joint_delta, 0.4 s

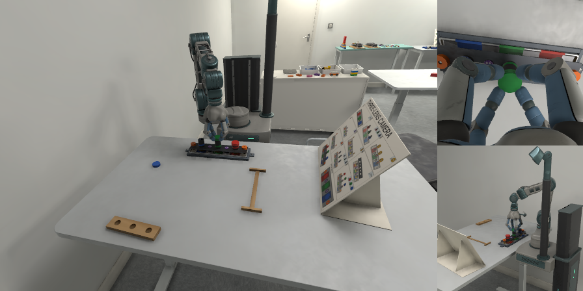R joints 70 -97 -14 135 0 59 -25, 328 -49 96, 0 0 -100, 62 78 0, 31, tips 0 -25 156, 25 0 156, 0 25 156, -25 0 156. Torso joints 578. Base. Camera 1165 189 568, -82 -23 -52, -23 97 -7

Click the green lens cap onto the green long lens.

R500499504506501491661485t500512495i480500491m500481491r520500491
